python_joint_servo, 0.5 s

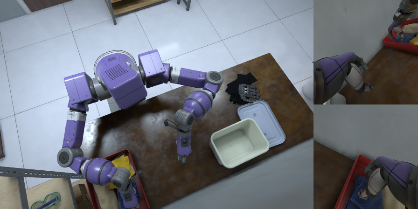R joints 108 32 -66 93 45 -86 60, 645 -105 47, -2 3 -100, 99 -10 -2, 55, tips 15 13 124, 23 83 126, 6 82 125, -10 40 66. L joints 120 65 -66 127 67 -76 48, 518 185 143, 10 -3 -99, -96 25 -11, 44, tips 15 -17 124, 24 -76 125, 7 -76 125, -10 -40 66. Torso joints 263. Base. Camera 611 31 1200, -33 11 -94, 33 94 0
right.servo_j([1.893, 0.553, -1.146, 1.628, 0.781, -1.495, 1.045])
right.gripper.move(0.055)
right.move_thumb(0.015, 0.013, 0.124)
right.move_index(0.023, 0.083, 0.126)
right.move_middle(0.006, 0.082, 0.125)
right.move_ring(-0.010, 0.040, 0.066)
left.servo_j([2.087, 1.134, -1.154, 2.222, 1.170, -1.329, 0.832])
left.gripper.move(0.044)
left.move_thumb(0.015, -0.017, 0.124)
left.move_index(0.024, -0.076, 0.125)
left.move_middle(0.007, -0.076, 0.125)
left.move_ring(-0.010, -0.040, 0.066)
torso.move(0.263)
base.move(0.000, 0.000, 0.000)

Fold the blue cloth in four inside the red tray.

right.servo_j([1.885, 0.576, -1.134, 1.662, 0.827, -1.475, 0.982])
right.gripper.move(0.039)
right.move_thumb(0.015, 0.020, 0.124)
right.move_index(0.023, 0.073, 0.126)
right.move_middle(0.006, 0.072, 0.125)
left.move_thumb(0.015, -0.018, 0.124)
